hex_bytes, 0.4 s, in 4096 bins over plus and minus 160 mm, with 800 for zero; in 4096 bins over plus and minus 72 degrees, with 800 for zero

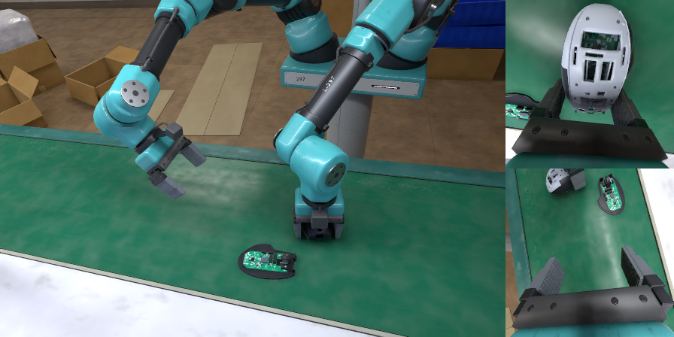R -193 506 551, 60 77 -21, -32 0 -95, 94. L 82 626 479, 0 100 0, 100 0 -9, 74. Camera 648, -7 67 74, 100 10 0

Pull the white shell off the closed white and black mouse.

8008008008008008000007D59537FF7F480C53D517
